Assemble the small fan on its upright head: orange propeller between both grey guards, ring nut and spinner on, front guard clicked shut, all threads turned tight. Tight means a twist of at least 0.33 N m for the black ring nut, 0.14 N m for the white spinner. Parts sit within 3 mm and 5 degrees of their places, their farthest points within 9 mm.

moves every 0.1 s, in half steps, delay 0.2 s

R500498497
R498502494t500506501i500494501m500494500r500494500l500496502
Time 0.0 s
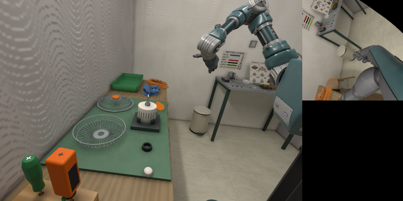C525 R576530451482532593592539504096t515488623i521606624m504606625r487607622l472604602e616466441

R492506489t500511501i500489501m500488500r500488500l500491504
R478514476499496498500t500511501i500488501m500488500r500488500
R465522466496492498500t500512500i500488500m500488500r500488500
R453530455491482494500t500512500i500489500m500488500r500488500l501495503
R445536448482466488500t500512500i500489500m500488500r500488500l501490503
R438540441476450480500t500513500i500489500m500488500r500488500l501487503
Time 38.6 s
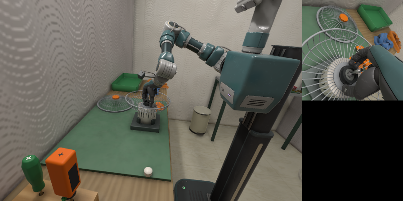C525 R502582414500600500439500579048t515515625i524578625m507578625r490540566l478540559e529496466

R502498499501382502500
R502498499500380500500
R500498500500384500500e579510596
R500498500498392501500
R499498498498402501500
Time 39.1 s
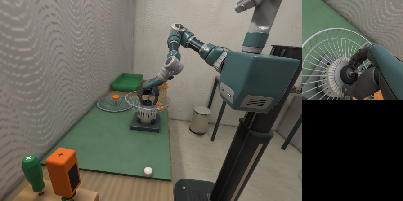C525 R502582415501600500401501489048t515515625i524578625m507578625r490540566l478540559e544497490

R499500498500416500500e539516541
R497498500498434501500e526528533
R499500498498462501500
hold
R500500497500498500500
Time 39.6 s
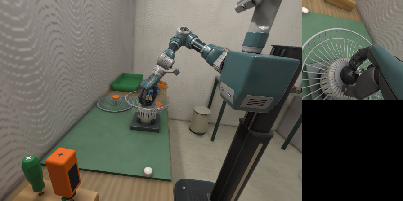C525 R502582414500600500428500431048t515515625i524578625m507578625r490540566l478540559e553500499

hold
R502500499
hold
hold
hold
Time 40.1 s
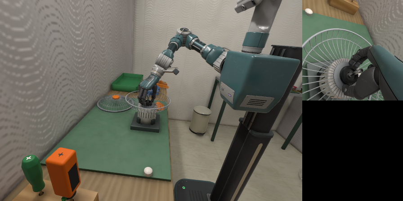C525 R502582414500600499428500430048t515515625i524578625m507578625r490540566l478540559e553500499

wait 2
Rt500504500i500496500m500496500e501510504
R500500497500502500500t500505500i500495500m500495500
R502502499500510500500t500505500i500495500m500495500e500522507
R503500498500520500500t500505500i500495500m500495500e499522506
R503500498500544500500t500503499i500498499m500498499
R503500498500568500500t501513497i499493499m499493498r500500498l501500499
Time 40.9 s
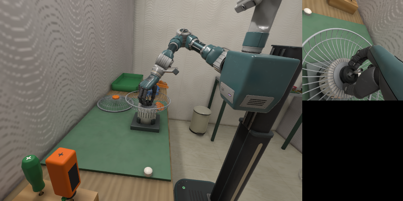C525 R502582414500600499425500434039t515520625i524574626m507573625r490540566l478540559e552504501

R503502498500594500500t502523494i498488497m499488496r500500497l501500497e452530471
R502500496500612500500t503526493i498486497m499486496
R502502496500620500500i498485497m500485496r500500497
R502502496502620499500t503524493i498486497m500486496r500500497l500500498e414494402
R502502496500620497500t503522494i499488497m500488496l500500498e424490395
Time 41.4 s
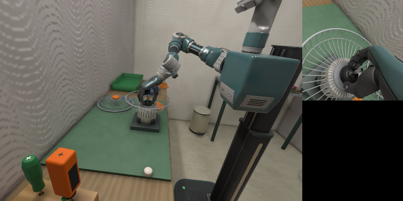C525 R502582414500600499400500499034t515523624i524572625m506572625r490540563l479540556e539508490

R503502498500622497500t502519495i499490498m500490497r500500497l500501498
R503502498499622498500t502517496i499492498m500491497l500501498e453482404
R503502498499620498500t502514497i499493499m500492498r500501497l500501498e469454402
R503502498499620498500t502513498i499494499m499493499l500501498
R503502498499622498500t502512498l500501498
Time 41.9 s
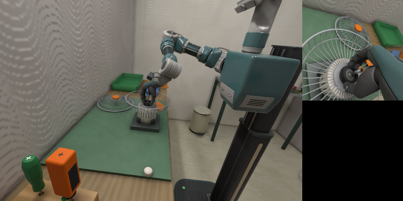C525 R502582414499600500448500585035t514522624i524571625m507572625r490540559l479541553e526503466

R503502498498622497500m500494499r499501499
R503502498499620498500t502511498i499494499
R503502498497620500500t501510498i499495499m500495499r499501499
R503502498497620500500t501509498m500496499r500501499
R503502498497622500500i499496499e506522533
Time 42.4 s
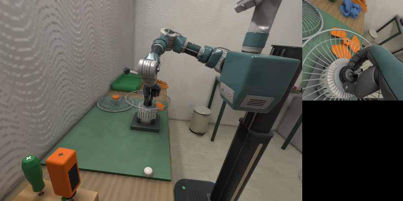C525 R502582414500600501547499588035t515521625i524571626m507572625r490541557l478542551e522508459

R502502496497622500500r500502499
R502502496498620501500t501514497i499495499m499496499
R502502499498620501500t501516497i499494499m499495499e528508566
R502502499498620501500t501518496i499493498m499494498
R503502498498622501500
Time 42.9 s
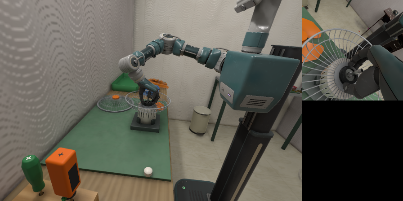C525 R502583414500600501600500505035t515520624i524571625m506571625r490543556l478542551e525512471

R503502498498622501500
R500500497498618501500
R500500497498600501500t503520496i499493499m500493499e558482564
R502500496498576501500t504520495m500492498
R502500496500544503500i499492499
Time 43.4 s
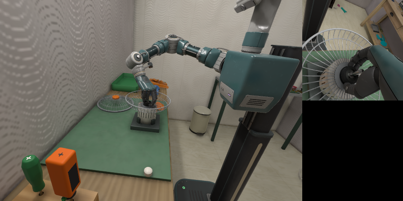C525 R502583414501600500556500417035t514521624i524571625m506571625r490543556l478542551e538510490

Rt504519496
Rt503517496i499493498m500493498
Rt503516497
R503500498500498500500t502515497i499494499m500494499
Rm500495499
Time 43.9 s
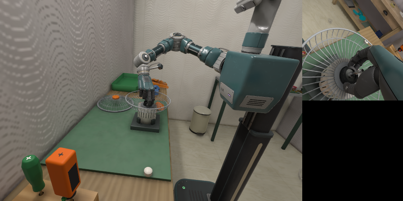C525 R502583414500600500532500405035t515521624i524571625m506571625r490543556l478542551e542508493

hold
Rt501508499i500497499m500497499
R503502498501498502500t500499500i500500499m500500499
R503502498501492502500i500501500m500501500
R503500498501486502500t500499500i500502500m500502500
R500500497500468500500t500498500i500502500m500503500
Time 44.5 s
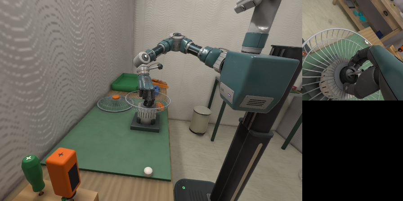C525 R502583414500600500534500406038t514519624i524572625m506571625r490543556l478542551e541509493

R500500497500444500500t500498500i500503500m500503500
R500500497501418502500t500496500i500504500m500505500r500498503l501498502
R502500496501396502500t501498500i500504500r500499503l501497503
R503500498503384500500r500498506l500499504
R503500498502380499500r500499503l500499503e446504415
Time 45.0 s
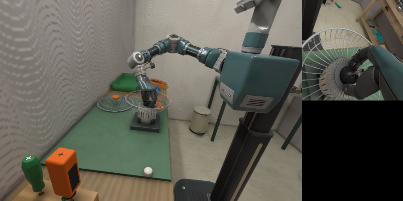C525 R502583414499600500578500437046t514516624i524576625m506577625r490542558l479540553e533512483

R503498498502380499500r500497504
R503498498501380502500r500498503l500500502
R502500499501380502500r500499503l501500502e475488434
R502500499501380502500e484464437
R502500499503380500500r500501502l501500502
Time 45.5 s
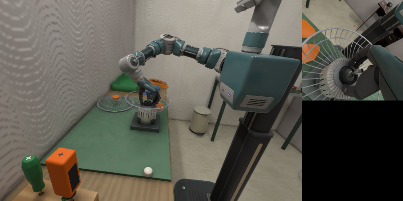C525 R502583414500600499594501535047t515516624i524578625m506578625r490539564l478539557e523511465

R502498496503380500500l500500502
R502500499501380502500
R502498499501380502500
R502498499501380502500
R502498496501382502500
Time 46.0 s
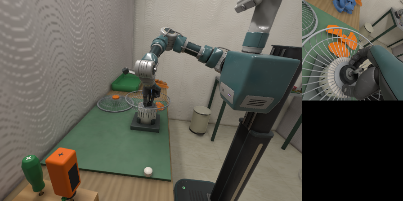C525 R502583414500600499517501599047t515516624i524577625m506578625r490540566l479539559e523504459

R500500497500382500500
R502500499500382500500e535476559
R502498499501380502500
R502498499501380502500
R502498499501380502500
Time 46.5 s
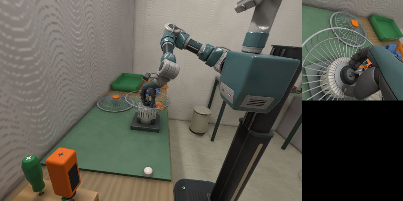C525 R502583414500600499424501565047t515516624i524578625m506578625r490540566l478539559e530498471

R502498499501380502500e574506599
R502498499500384500500
R500498497500392500500
R499500498500402500500
R497500500498416501500e541512540
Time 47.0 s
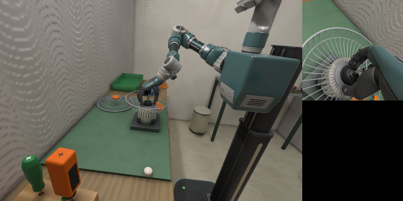C525 R502583414501600501407501462047t515516624i524578625m506578625r490540566l479539559e546499494

R497498500498434501500e528524532
R499498498498462501500
hold
R502500499500498500500
hold
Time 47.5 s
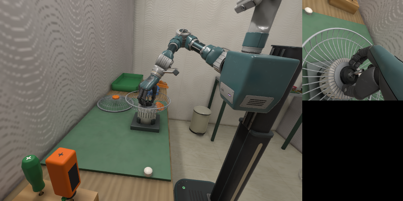C525 R502583414500600500429500430047t515516624i524578625m506578625r490540566l478539559e552502500

R502500499
Rt500501500
Rt500506500i500495500m500494500
R502500496500502500500t500512500i500489500m500489500
R503500498500506500500t500506499i500498500m500498500
R503500498500514500500t501518496i499494499m500494498r500500498l500500498
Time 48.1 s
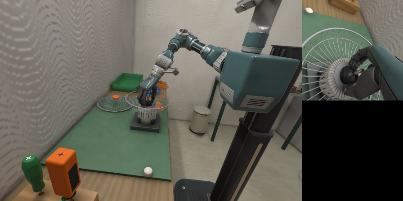C525 R502583414500600500429500430042t515518624i524575625m506575625r490540566l478539559e552502500

R503502498502532499500t503533489i498487497m500488495r500500497l501500497
R500500497500556500500t505539485i498481495m500482493
R500500497500580500500r500500497l501501497
R500500497500598500500t506539484i498479494m499478492r500500497
R500500497500608500500l500501498e430494430
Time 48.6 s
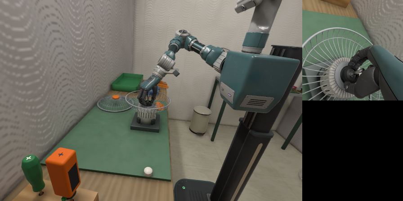C525 R502583414500600500412500453034t514523624i524571625m507573625r490540563l479539556e549505498

R500500497500612500500t506539484r500500497l500500498
R500500497500612500500i497481494l500500498
R502500499499612498500
R502500499499612498500t506537486i497483495m499480493r500501498l500501498e445506414
R504500499500612497500t506536486m499481493e455498414
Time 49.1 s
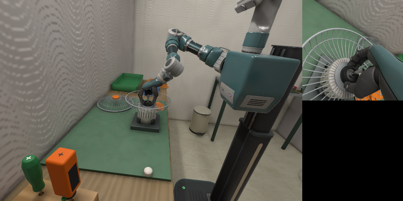C525 R502583414499600499409500542033t514523624i525570625m506572625r490540559l479540553e531505478

R504500499500612497500t506535487i497484495r500501498e467484420
R504500499500612497500t505531490i498486496m500484494r500501499l500501499e477476428
R504500499499612498500t504532489i498484496m500483494e485476439
R504500499500612500500t503529491i498486497m500485495r499501499e490486453
R504500499500612500500t503532489i497484496m500483494r499501499
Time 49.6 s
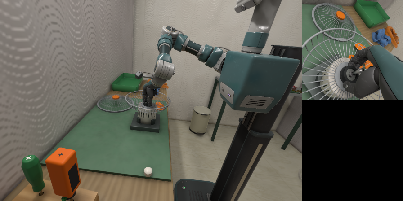C525 R501583414500600500483500598034t516523624i524571625m505572625r490541557l478541551e524501459

R506500498500610500500t503534488i497483495
R506500498497610500500r500501499e494526512
R506500498497610500500t503535487
R506500498497612500500m500482493
R506500498498612501500
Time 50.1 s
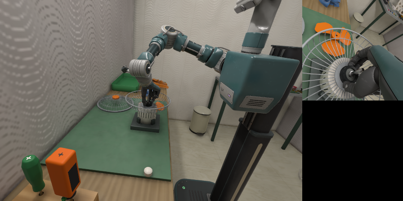C525 R501583414500600500571500571034t516522624i524571625m506572625r490542556l478542551e523504458

R506500498498612501500
R506500498498610501500
R503500498498610501500
R503500498500610500500
R505500496498600501500
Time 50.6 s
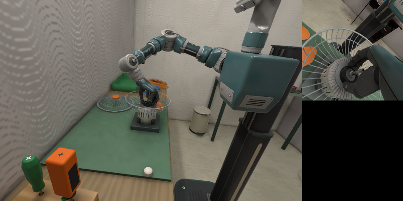C525 R502583415500600501598500483034t515522624i524570625m506571625r490543556l478542551e527507473

R504498495498582501500
R501498494498554501500t512535488i498487496m499482494
Rt516533489
R499498491500508503500t519532490i497490497m498482494
Rt520531490m497483494
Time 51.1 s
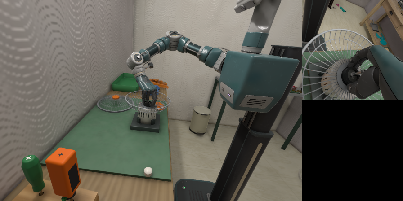C525 R502583415501600500566499425032t505523623i525567625m508573625r490543556l478542551e535507484

Rt519530490
R501500494500506503500t519529491i496490497m498485495
R501500494500522503500m499486495
R501500494500534503500t517531490
R499500496500528503500t517532489i497488497m499485495
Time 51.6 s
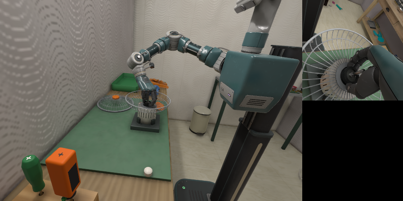C525 R502583415501600500564499423033t510522624i525568625m506572625r490543556l478542551e536507485

R499500496t517533489
Rt518533488m499483494
Ri496487496
Rt518533488
R499500496501514502500t519533488e509490506
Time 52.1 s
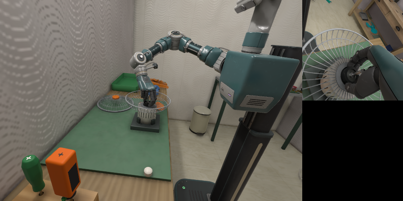C525 R502583415501600500554499416033t511522624i525568625m506572625r490543556l478542551e537506487

R499500496501532502500
R499500496501534502500
R496500495501522504500t510531489
Rt497522492i497489496m500481493
Rt487512496i499494498m501487496
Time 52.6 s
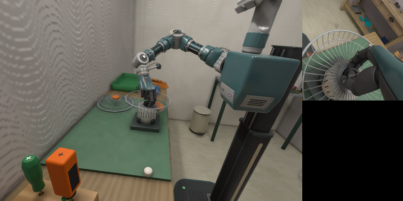C525 R504583415502600500540499408012t532540619i523563624m505570624r490543556l478542551e540504489

R487498499t486504500i499496499m501490497
Rt489497503i500498500m501493498r500501500
R491496501t488489505i500503501m500498499r500499502l500499501
R496496501t487475508i501512502m500506501r500498506l501499503
R503492500t486466508i501517502m500512501r500496507l501498508
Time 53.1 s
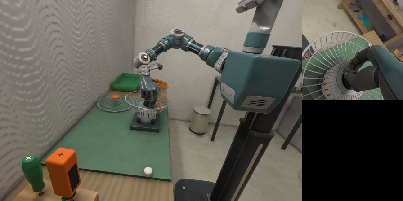C525 R504583414502600500538500408003t531548617i523563624m506568624r490542557l478541551e540504489

R505486504t485464507m501513501r500499508l501498505
R504484505t482465503i500508500m500508500r500500505l500499503
R506480501t485477499m500502500r500501503l500500502
R506474498t496497500l500500502
R504472499t502506500
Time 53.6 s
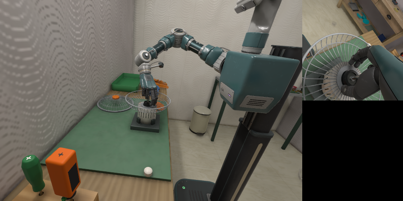C525 R504580415501600500538500407058t513507624i524579625m506580625r490540565l478539557e543502491

R502478499t504509501
R500488497
R500494497
Rt501501500
hold
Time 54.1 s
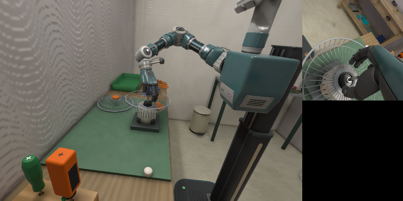C525 R505576415500600500538500408052t514513625i524580625m506580625r490540566l478539559e544500491

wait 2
R502492499
R502482499500498500500
R504466502500486500500
R506458508500470500500
R507458517501442502500
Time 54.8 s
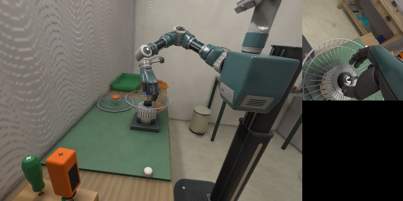C525 R505573415500600500539500408051t515514624i524580625m506580625r490540566l478539559e544499491

R509466526501418502500
R511474532503400500500e464500460
R513478538503390500500e465496459
R513482542503386500500e472492461
R513488545503386500500
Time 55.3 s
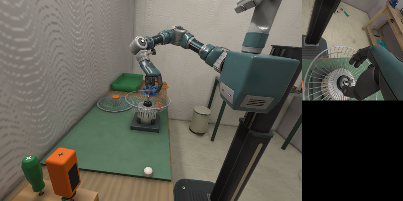C525 R506565422499600500585501448051t515514624i524580625m506580625r490540566l478539559e539498485

R514494547503386500500
R514496547501384502500e499478486
R514500547501384502500e513456488
R514502547501386502500e525452497
R513508545503386500500e529474516
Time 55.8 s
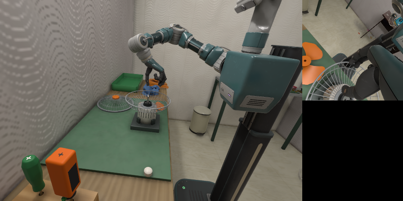C525 R509562435498600498586503551051t515514624i524580625m506580625r490540566l478539559e537494480

R511510546501386502500e540474528
R511514546501386502500e549480541
R510514545501386502500e559496558
R509522540500386500500
R506526540500386500500
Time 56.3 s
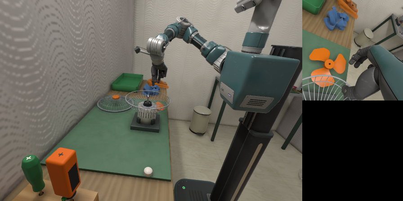C525 R511565445499600496515504599051t515514624i524580625m506580625r490540566l478539559e548488489

R506532535500388500500
R504534529500388500500e606592599
R502538523500386500500e618620592
R499542523501388502500e627624576
R497542520501392502500e621598551
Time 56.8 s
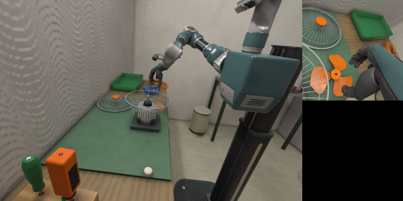C525 R512572454504600497426505568051t515514624i524580625m506580625r490540566l478539559e571506512

R498542514500396500500
R497542510500404500500
R495544511500416500500
R493548510498440501500
R493550510498464501500
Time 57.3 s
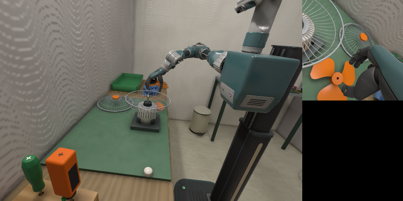C525 R511583459505600502401505485051t515514624i524580625m506580625r490540566l478539559e592523520

R493554507500484500500
R493554507
R494546505
R497530502e498512504
R500514500
